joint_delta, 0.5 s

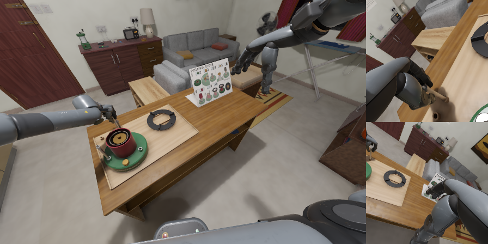R joints 36 91 6 114 -83 90 -157, 439 -244 486, 0 0 -100, 97 25 0, 96, tips 17 -13 122, 29 106 123, 6 107 125, -18 107 121. L joints 78 68 -106 83 65 -27 57, 704 352 126, 0 0 -100, -100 -3 0, 16, tips 17 -29 124, 25 -59 125, 6 -63 125, -13 -40 66. Torso joints 704. Camera 130 -10 659, 68 -8 -73, -12 -99 0

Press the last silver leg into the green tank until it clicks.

L497499501498497502503484t500490500i500507499m500509500r500500500
